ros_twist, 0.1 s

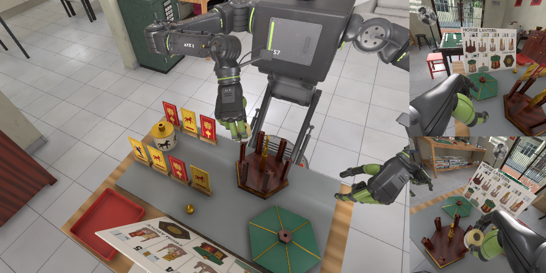R 458 -10 228, -12 23 -97, 95 30 -4, 32, tips 15 22 124, 24 69 125, 6 69 125, -10 40 59, -21 40 54. L 469 276 163, 0 -65 -76, -100 0 1, 34, tips 15 -13 124, 15 -80 125, 6 -44 74, -10 -40 66, -21 -39 60. Base. Camera 876 152 732, -53 -37 -76, -50 86 -8

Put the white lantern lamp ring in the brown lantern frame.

right_twist: {linear: {x: -0.041, y: 0.184, z: 0.121}, angular: {x: 0.00, y: 0.00, z: -0.40}}
right_gripper: {position: 0.017}
right_thumb: {thumb_x: 0.000, thumb_y: 0.000, thumb_z: 0.000}
right_index: {index_x: 0.000, index_y: 0.000, index_z: 0.000}
right_middle: {middle_x: 0.000, middle_y: 0.000, middle_z: 0.000}
right_ring: {ring_x: 0.000, ring_y: 0.000, ring_z: 0.000}
right_little: {little_x: -0.003, little_y: 0.008, little_z: -0.013}
left_twist: {linear: {x: 0.000, y: 0.000, z: 0.000}, angular: {x: 0.00, y: 0.00, z: 0.00}}
left_gripper: {position: 0.034}
left_thumb: {thumb_x: 0.000, thumb_y: 0.000, thumb_z: 0.000}
left_index: {index_x: 0.000, index_y: 0.000, index_z: 0.000}
left_middle: {middle_x: 0.000, middle_y: 0.000, middle_z: 0.000}
left_ring: {ring_x: 0.000, ring_y: 0.000, ring_z: 0.000}
left_little: {little_x: 0.000, little_y: 0.000, little_z: 0.000}
cmd_vel: {linear: {x: 0.000, y: 0.000}, angular: {z: 0.00}}
